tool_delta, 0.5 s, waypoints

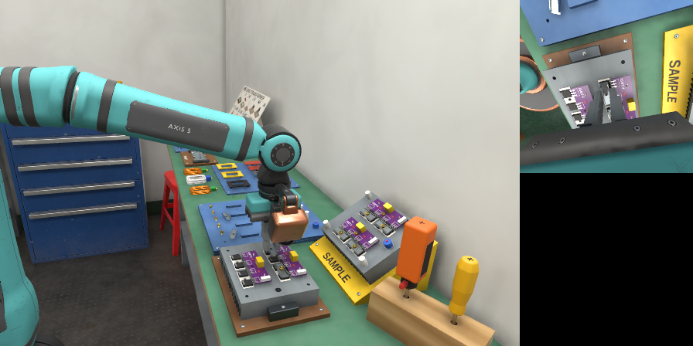R 38 431 687, 0 100 0, 95 0 30, 13. Base. Camera 497, 1 36 93, 100 -3 0

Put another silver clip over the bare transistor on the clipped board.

R496500503500499500497 B500500500
